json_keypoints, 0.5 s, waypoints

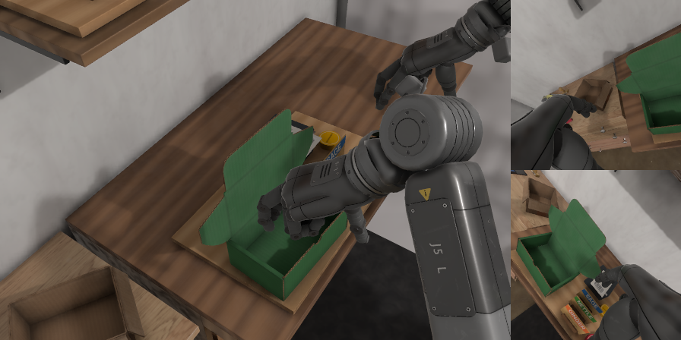R 432 -169 319, 0 0 -100, 100 0 0, 96, tips 15 -12 123, 23 106 124, 6 106 125, -10 40 66, -22 39 60. L 546 139 343, 0 0 -100, -100 0 0, 96, tips 15 12 123, 23 -106 124, 6 -106 125, -10 -40 66, -21 -39 60. Base. Camera 489 512 840, 23 -65 -72, -96 -27 -6
{"right": {"points": [432.7, -168.5, 439.4, 374.3, -168.5, 319.6, 490.3, -168.7, 319.3], "thumb": [15.0, -12.3, 123.0], "index": [23.2, 105.5, 124.3], "middle": [6.1, 106.3, 125.3], "ring": [-9.8, 40.1, 66.4], "little": [-21.5, 38.5, 59.9]}, "left": {"points": [545.8, 139.5, 463.0, 487.8, 139.4, 343.0, 603.8, 139.5, 343.0], "thumb": [15.1, 12.3, 123.0], "index": [23.2, -105.5, 124.3], "middle": [5.9, -106.2, 125.3], "ring": [-9.7, -40.3, 66.3], "little": [-21.5, -38.6, 59.9]}, "base": [0.0, 0.0, 0.000]}

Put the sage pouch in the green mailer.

{"right": {"points": [433.0, -168.8, 439.8, 374.7, -168.7, 320.0, 490.7, -169.0, 319.7], "thumb": [14.9, -12.0, 123.1], "index": [23.1, 105.6, 124.3], "middle": [5.9, 106.3, 125.3], "ring": [-9.8, 40.2, 66.2], "little": [-21.3, 38.5, 59.8]}, "left": {"points": [546.0, 139.2, 463.4, 488.0, 139.1, 343.4, 604.0, 139.2, 343.4], "thumb": [15.1, 12.0, 123.1], "index": [23.1, -105.7, 124.2], "middle": [6.0, -106.2, 125.3], "ring": [-9.7, -40.4, 66.1], "little": [-21.3, -38.6, 59.8]}, "base": [43.8, -9.5, -0.049]}
